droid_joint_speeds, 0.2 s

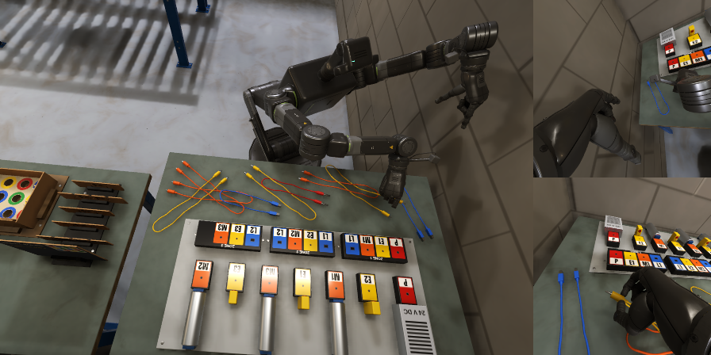R joints 131 8 -98 76 69 -92 126, 686 -8 893, 31 24 -92, 61 -80 0, 2, tips 18 34 106, 18 57 108, 6 45 63, -10 43 56, -22 42 51. L joints 157 32 -83 73 95 -104 43, 545 181 1152, 0 0 -100, -100 0 0, 72, tips 15 12 123, 15 -106 124, 6 -44 74, -10 -40 66, -21 -39 60. Torso joints 87. Base. Camera 773 -671 1742, -39 27 -88, 45 89 8

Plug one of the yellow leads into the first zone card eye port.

[0.09, -0.04, 0.10, -0.38, 0.24, 0.00, -1.05, 1.00, 0.000, 0.000, 0.000, 0.000, 0.000, 0.000, 0.000, 0.000, 0.000, 0.000, 0.000, 0.000, 0.000, 0.000, 0.000, 0.00, 0.00, 0.00, 0.00, 0.00, 0.00, 0.00, 0.26, 0.000, 0.000, 0.000, 0.000, 0.000, 0.000, 0.000, 0.000, 0.000, 0.000, 0.000, 0.000, 0.000, 0.000, 0.000, 0.000, 0.000, 0.000, 0.00]
